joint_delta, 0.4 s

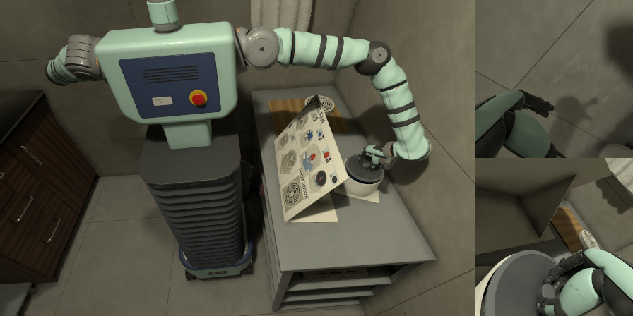R joints -22 88 -101 65 41 94 -18, -109 -625 114, -1 0 -100, 96 28 -1, 16, tips 13 25 104, 20 53 105, 5 53 105. L joints 43 57 -47 133 70 -109 107, 413 177 271, 0 0 -100, -100 0 0, 81, tips 13 10 103, 18 -89 104, 3 -89 105. Torso joints 317. Base. Camera -646 -131 817, 67 -2 -74, -9 -100 -4

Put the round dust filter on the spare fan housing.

R506487502486503490510484t501510498i499495499m500496499 L500499500500500499500500 B500500500
